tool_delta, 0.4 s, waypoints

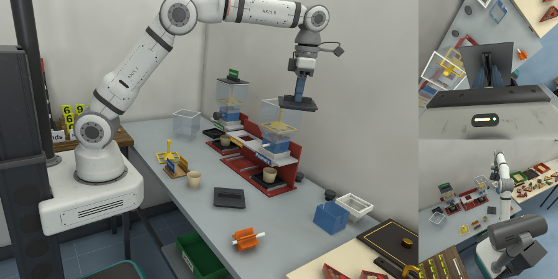R 289 190 858, 0 100 -1, -21 0 -98, 16. Base. Camera 585, 3 38 93, 100 -7 0

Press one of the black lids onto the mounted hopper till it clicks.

R461436489500499555484
